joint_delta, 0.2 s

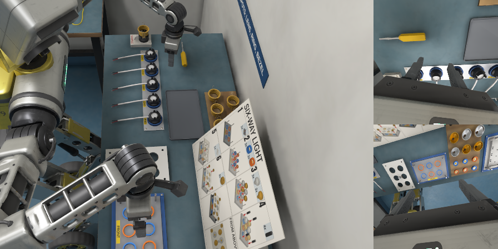R joints 14 111 10 114 -61 102 -153, 301 -390 311, 0 0 -100, 0 -100 0, 110. L joints 98 58 -108 100 92 -79 25, 446 295 89, 0 0 -100, -29 -96 0, 60. Torso joints 334. Base. Camera 318 -680 1081, 12 55 -83, 99 -11 7

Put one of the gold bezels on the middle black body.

R501499499501499500500500 L482408519423511502450500
